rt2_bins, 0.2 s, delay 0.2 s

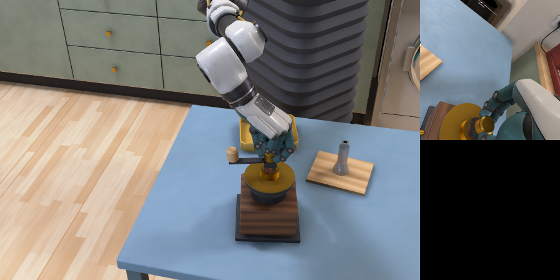R 507 -536 194, 0 -1 -100, 81 58 0, 17, tips 13 30 124, 25 62 126, 7 63 125, -10 43 56, -22 42 51. Base. Camera 1186 -1091 902, -68 41 -61, 54 84 -3

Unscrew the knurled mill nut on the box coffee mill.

0 128 127 128 128 128 102 184 128 123 128 128 134 128 128 133 128 128 128 128 128 128 128 128 128 128
